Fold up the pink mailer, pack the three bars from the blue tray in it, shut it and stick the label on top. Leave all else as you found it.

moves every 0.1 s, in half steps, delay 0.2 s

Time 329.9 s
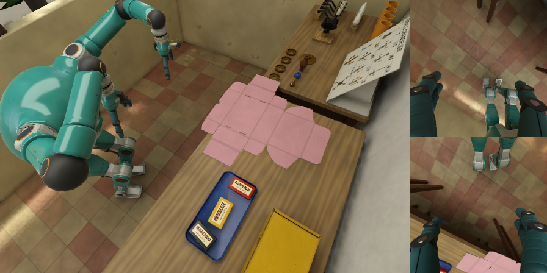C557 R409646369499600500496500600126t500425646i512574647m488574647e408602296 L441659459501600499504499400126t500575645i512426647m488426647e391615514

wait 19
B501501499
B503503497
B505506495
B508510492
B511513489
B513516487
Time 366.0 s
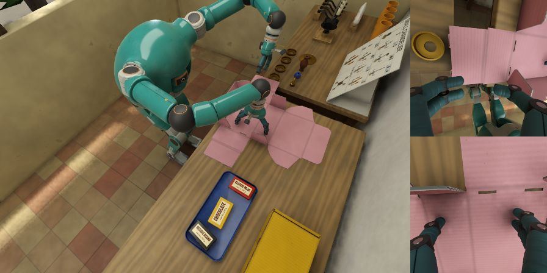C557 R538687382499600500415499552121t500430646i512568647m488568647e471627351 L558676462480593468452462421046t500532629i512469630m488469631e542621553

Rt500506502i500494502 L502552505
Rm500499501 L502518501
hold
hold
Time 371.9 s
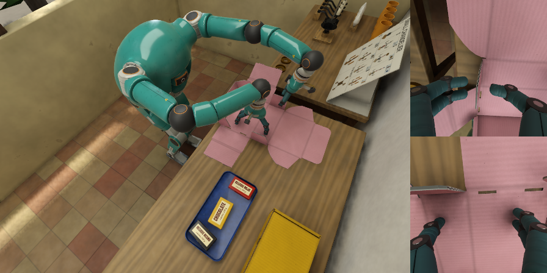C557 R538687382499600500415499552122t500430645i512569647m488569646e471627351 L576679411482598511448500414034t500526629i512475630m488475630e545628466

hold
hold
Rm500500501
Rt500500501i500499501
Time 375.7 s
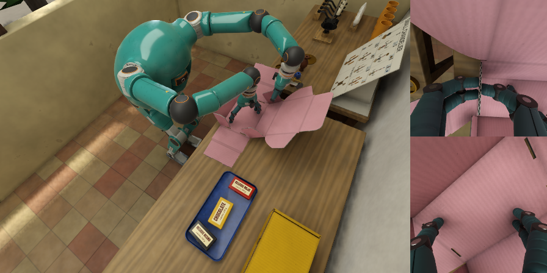C557 R532687398500600500591500540124t500428644i512568646m488569646e473620354 L566675416499600501448501414000t500510629i512494629m488495631e554622489

L470512518470502454500e506482574
Rt500507503 L471516516472502455500
Ri500502500 L474518515474500459500
L478520511476500464500
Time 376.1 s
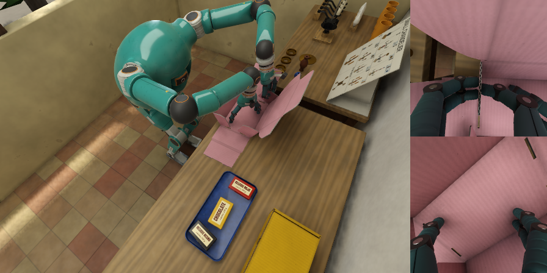C557 R532687398500600500591500540123t500428645i512569646m488569646e473620355 L561675419534592480448500415000t500509629i512494630m488495631e555618504

Rt500507502 L485520508480502469500
L491516504491502484500
Ri500502501 L497514501497500496500
Rt500508502
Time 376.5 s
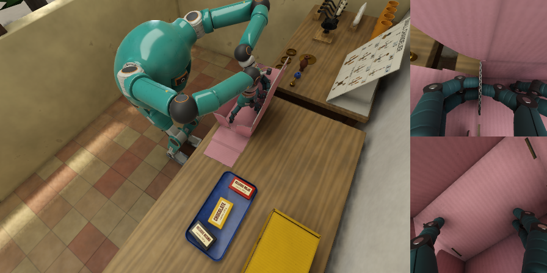C557 R532687398500600500591500540123t500429645i512569646m488570646e473620355 L558677421553579468448500415000t500509629i512494630m488495631e556620508

Rm500498501 L501510498
R500528500i500502500
hold
Ri500502499 Lt500493496m500509493
hold
R500520500
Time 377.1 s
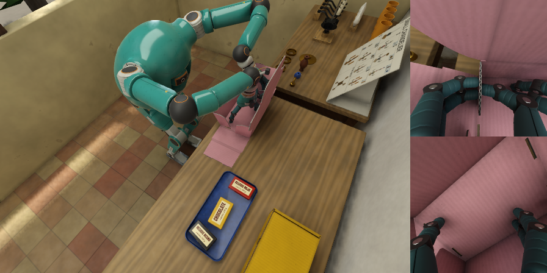C557 R532687398500600500591500540123t500429645i512570647m488569647e472620354 L558677421553578467448499414000t500509629i512494630m488495631e556621508

R500480500i500501499
R499434497
R491396495499502497500t500500501i500499500m500499500e483444502
R478390490496506498500t500495499m500500499e473436499
R463402480499508497500m500501499
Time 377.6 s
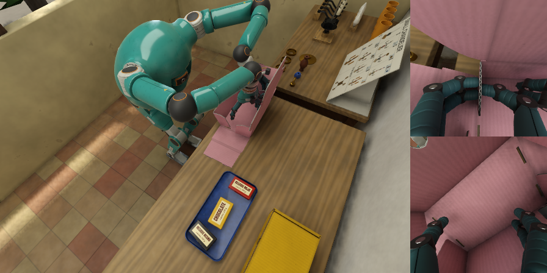C557 R531674398500600500592500540116t500436647i512570646m488568647e471613354 L558677421553578467448499414000t500509628i512494630m488495630e556621508

R451416465506510492500t500496498i500499500
R442446439520512488500t500498499m500501500
R438474417535514485500e371518415
R441494407544518485500e358532422
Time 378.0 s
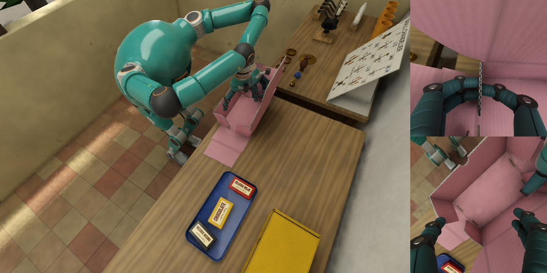C557 R521656390506600505594492532121t500430646i512569646m488569646e456606345 L558677421553578467448499415000t500509628i512494630m488495630e556621508

R447500413548522487500
R462512435546530495500
R479520455544538503500
R488526467544542507500
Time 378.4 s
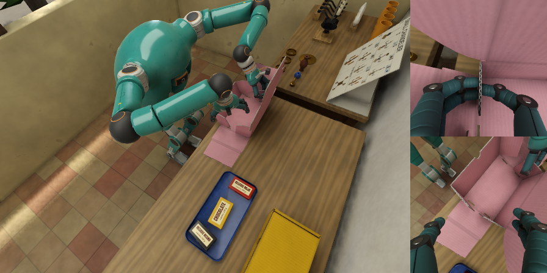C557 R509656373519591536597476509122t500430645i512569646m488569646e428614332 L558677421553578467448499414000t500509628i512494630m488495630e556621508

R492530473543544509500
R494532477542544511500
R497536480542544511500
R503548490541538508500
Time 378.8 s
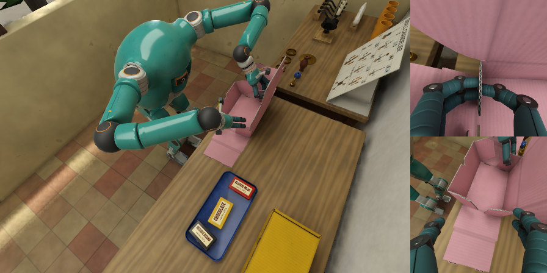C557 R507662367529578556594486470122t500430645i512569646m488569647e417620329 L558677421553578467448499415000t500509628i512494630m488495630e556621508

R509562505539530503500e480526496
R517570518530518498500e500526496
R523566528519506494500
R516540522508500493500
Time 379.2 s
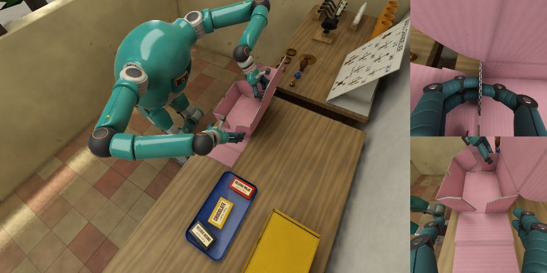C557 R510674368541561568585501448122t500430645i512569646m488569647e413625328 L558677421553578467448499414000t500509628i512494630m488495630e556620508

R505514507
hold
hold
hold
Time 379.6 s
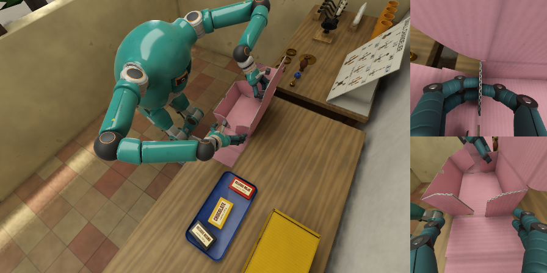C557 R512679371543558570585500448122t500430645i512569646m488569647e414628328 L558677421553578467448499414000t500509628i512494630m488495630e556620508

hold
Rt500498499i500502499m500502499
Rt500490495i500511496m500511496
Rt500478489i500522490m500522490
Rt500473483i500527485m500528485 Lt500494498m500510493
Rt500479485i500523486m500523486
Rt500488490m500513491
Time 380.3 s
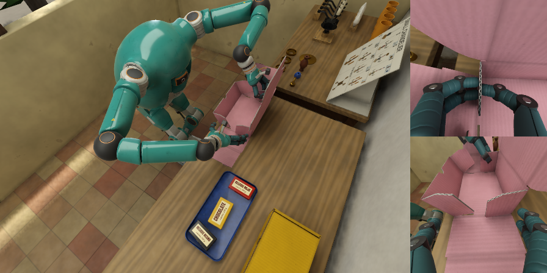C557 R512679371543558570585500448126t500414638i512584640m488585640e414628328 L558677421553578467448499414000t500509628i512494630m488495630e556620508

hold
hold
hold
R513508523
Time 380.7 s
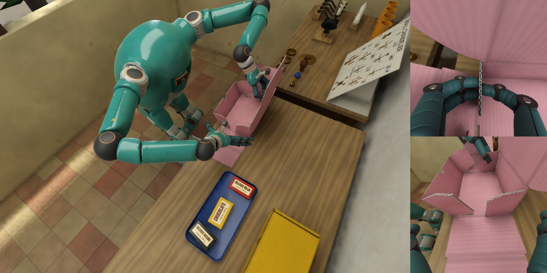C557 R512679371543558570585500448126t500398626i512602629m488602629e414628328 L558677421553578467448499414000t500510629i512494630m488495630e556620508

R524514544
R528514554502498501500
R526512545
R514508528
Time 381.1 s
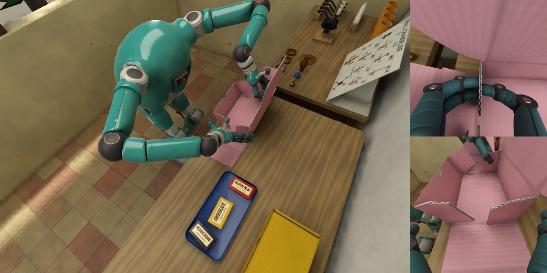C557 R516681379542557570586500448126t500398626i512602629m488602629e419630328 L558677421553578467448499414000t500510629i512494630m488495630e556620508

R506504510
hold
Ri500498502
Rt500504504m500495503
R503500499t500512510i500498501m500487508
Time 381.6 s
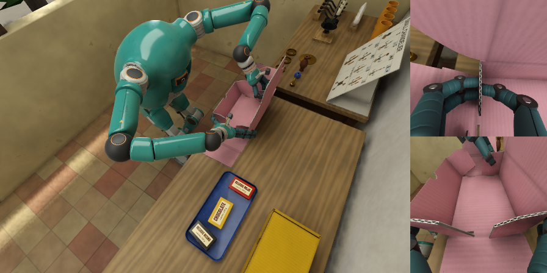C557 R517682382542557570585501448126t500398626i512604627m488602629e422631328 L558677421553578467448499414000t500510629i512494630m488495630e556620508

R504500497t500512510
R506498497t500499498m500489506
Rt500502501i500498502m500501499
R504498497t500510506i500493506m500497502
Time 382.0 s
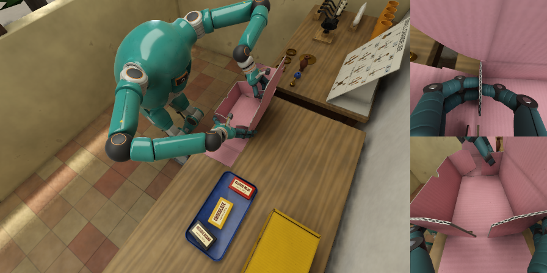C557 R518682381542557570585501448126t500406633i512601630m488591636e422631328 L558677421553578467448499414000t500510629i512494630m488495630e556620508

R505498496t500520511i500487509m500491505
Rt500520510i500487509m500488507
R505500498t500518508i500485508m500485506
R505500498t500514506i500487506m500485505
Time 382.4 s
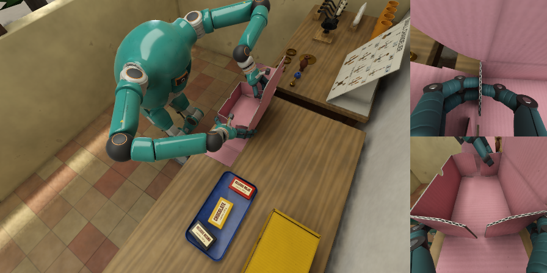C557 R519681381542557570586501448126t500418639i512593636m488586639e423631328 L558677421553578467448499415000t500510629i512494630m488495630e556620508

R507502499t500516507i500485506m500482507
R506502497i500490504
R505500498i500493503m500484507
Rt500518507m500482507
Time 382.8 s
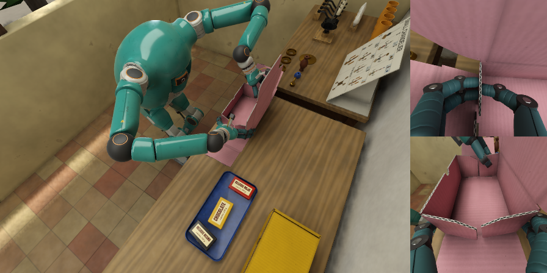C557 R519681380542557570586501448126t500420641i512583640m488581641e423631328 L558678421553578468448500414000t500510629i512494630m488495630e556621508

R503502499t500519507i500494503m500481507
Rt500520507m500480507
hold
Rt500517506i500496502m500481507 Lt500495498i500504498m500508495
Rt500515506i500497502m500482507 Lt500498499i500502499m500503498
Rt500514506i500498501 Lt500501500i500499500m500499500
Rt500512505i500499500m500483506 Lt500502500i500498500m500498500
Rt500510504i500500499m500486505 Lt500504500i500497500m500497500
Rt500508504i500502499m500486506 Lt500505500i500496500m500496499
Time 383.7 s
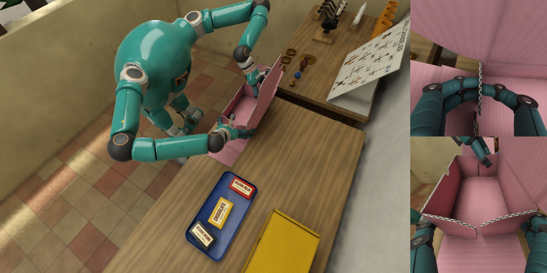C557 R520681380542557570586501448126t500419642i512583640m488581642e423631328 L558678421553579468448500414000t500511629i512493630m488493631e556621508

R502502501 Lt500512500i500487500m500485499
Ri500493504 Li500486500m500485500
Rt500508503i500493504m500487505 Lm500489500
Lm500496501
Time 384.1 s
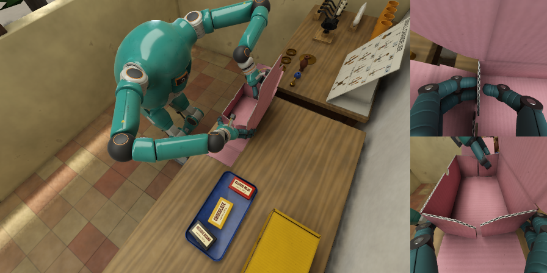C557 R520681380542557570586501448126t500419642i512585639m488580642e424631328 L558678421552579468448500415018t500519629i512484630m488484630e556621508

Rt500507503i500497502m500490504 Lt500501501
Rm500491504
Rm500492503
Rt500506503m500493503
Rt500505503m500494503 L497496501502500501500
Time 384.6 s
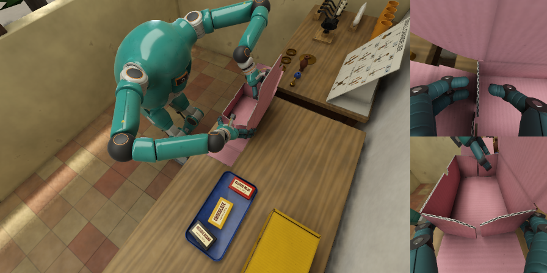C557 R520681380542557570586500448126t500418641i512583641m488580643e424631328 L558678420552579468448500415030t500524630i512477630m488477631e556621508

Rm500495502 L483468507506500510500
Rt500504502i500497501m500496501 L466438513511500522500
Rt500504502i500499501m500498501 L458422519517502536500
Rt500503501i500501500m500499501 L461418522518504548500
Ri500499500m500498501 L479426539514506555500
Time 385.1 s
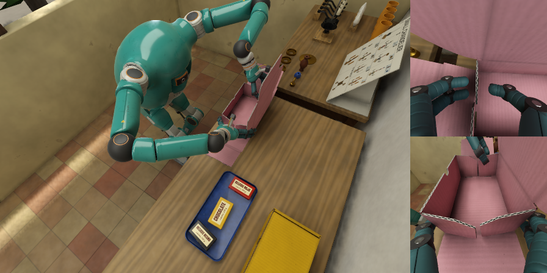C557 R520681380542557570586501448126t500418641i512583641m488581642e424631328 L552669423543586472448499415030t500524630i512477630m488477631e554614509

Ri500497501 L504440561507506558500
L531458582498506551500e490506592
Rt500505502i500495503m500495502 L548474596491504543500e483516609
Rt500507503i500492504m500493503 L556490603479502539500e473526619
